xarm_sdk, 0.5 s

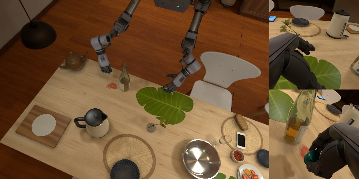R 625 -314 123, -4 19 -98, 84 54 7, 24, tips 13 29 123, 22 68 125, 5 69 125, -12 62 122, -31 63 110. L 645 120 181, -3 -69 -72, -100 3 1, 96, tips 15 12 123, 26 -105 124, 5 -106 125, -16 -106 122, -40 -102 103. Base. Camera 1381 38 1250, -49 -9 -87, -28 96 6
right.set_servo_cartesian([625.3, -314.2, 123.3, 175.9, -10.7, 123.8])
right.set_gripper_position(215)
right.move_thumb(13.4, 29.3, 123.3)
right.move_index(22.3, 67.9, 125.2)
right.move_middle(5.0, 69.2, 125.2)
right.move_ring(-12.1, 62.4, 122.0)
right.move_little(-31.3, 62.6, 109.6)
left.set_servo_cartesian([644.7, 119.6, 181.2, 179.3, -43.8, -91.3])
left.set_gripper_position(850)
left.move_thumb(15.0, 12.0, 123.1)
left.move_index(25.9, -105.4, 124.4)
left.move_middle(5.0, -106.2, 125.3)
left.move_ring(-16.1, -106.3, 121.7)
left.move_little(-39.7, -102.0, 103.2)
base.move(0.0, 0.0, 0.0)

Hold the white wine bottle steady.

right.set_servo_cartesian([656.9, -290.4, 255.1, 167.0, -13.4, 151.4])
right.set_gripper_position(86)
right.move_thumb(20.4, 61.2, 110.4)
right.move_index(20.4, 47.3, 118.0)
right.move_middle(5.0, 56.0, 120.7)
right.move_ring(-12.3, 62.3, 122.0)
right.move_little(-31.0, 62.6, 109.6)
left.set_servo_cartesian([666.8, -14.8, 186.2, 179.7, -66.2, -91.7])
base.move(0.2, -0.2, 0.0)
